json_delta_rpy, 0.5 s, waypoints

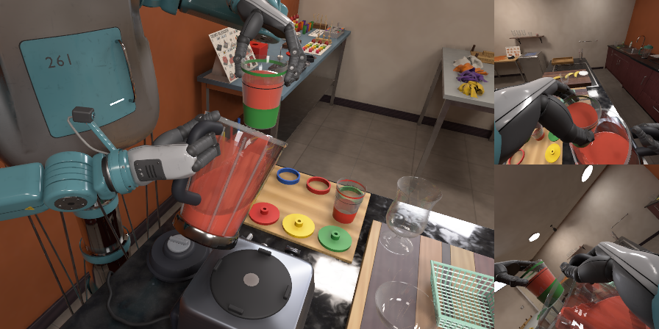R 465 25 393, 0 100 6, 98 -1 18, 0, tips 45 53 117, 21 40 66, 5 40 64. L 462 140 462, 29 -54 -79, -88 -47 0, 66, tips 14 -6 124, 21 -87 125, 4 -87 125. Base. Camera 793 -310 651, -51 65 -56, 76 64 5

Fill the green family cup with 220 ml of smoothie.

{"right": {"position": {"x": -0.7, "y": -0.5, "z": 2.6}, "rotation": {"roll": -0.2, "pitch": -0.2, "yaw": 0.0}, "thumb": {"thumb_x": -19.7, "thumb_y": 15.6, "thumb_z": -6.3}, "index": {"index_x": 0.1, "index_y": 3.3, "index_z": -2.3}, "middle": {"middle_x": 0.2, "middle_y": 2.4, "middle_z": -2.7}}, "left": {"position": {"x": 0.6, "y": -26.1, "z": -1.2}, "rotation": {"roll": 3.1, "pitch": 1.4, "yaw": 0.1}, "grip": 0.53, "thumb": {"thumb_x": 2.1, "thumb_y": -21.9, "thumb_z": -2.0}, "index": {"index_x": -0.2, "index_y": 14.0, "index_z": -0.9}, "middle": {"middle_x": 0.5, "middle_y": 6.9, "middle_z": -0.1}}}
